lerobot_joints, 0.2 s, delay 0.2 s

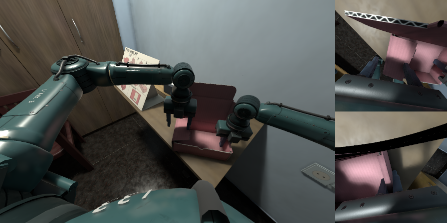R joints 81 38 -89 105 81 -87 63, 441 -135 15, 2 1 -100, 7 -100 -1, 9. L joints 96 27 -92 103 96 -89 79, 422 67 98, -1 -1 -100, 6 -100 0, 68. Torso joints 367. Base. Camera 108 24 439, 73 21 -65, 28 -96 0
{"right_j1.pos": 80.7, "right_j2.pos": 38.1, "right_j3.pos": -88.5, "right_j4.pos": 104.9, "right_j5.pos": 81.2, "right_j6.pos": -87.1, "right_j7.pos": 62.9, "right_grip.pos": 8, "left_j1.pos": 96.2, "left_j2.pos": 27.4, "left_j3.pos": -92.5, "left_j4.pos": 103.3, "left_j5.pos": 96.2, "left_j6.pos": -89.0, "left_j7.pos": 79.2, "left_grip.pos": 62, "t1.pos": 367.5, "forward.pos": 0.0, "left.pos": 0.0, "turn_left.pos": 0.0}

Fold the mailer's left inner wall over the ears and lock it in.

{"right_j1.pos": 79.7, "right_j2.pos": 37.9, "right_j3.pos": -89.1, "right_j4.pos": 103.9, "right_j5.pos": 80.9, "right_j6.pos": -86.2, "right_j7.pos": 62.1, "right_grip.pos": 4, "left_j1.pos": 92.3, "left_j2.pos": 27.2, "left_j3.pos": -94.1, "left_j4.pos": 103.2, "left_j5.pos": 92.0, "left_j6.pos": -85.0, "left_j7.pos": 79.5, "left_grip.pos": 44, "t1.pos": 366.6, "forward.pos": 0.1, "left.pos": -0.2, "turn_left.pos": 0.0}
